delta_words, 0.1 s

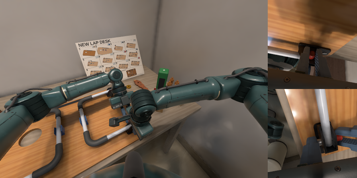R 8 419 222, -8 99 13, -49 -16 86, 0. L -22 418 279, 31 77 -56, 87 0 49, 14. Base. Head 0 40. Camera 458, 0 64 77, 100 0 0

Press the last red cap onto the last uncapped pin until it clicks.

R away 3 tipaway 1 L left 2 down 1 away 3 tipaway 0 close 14 B500500500
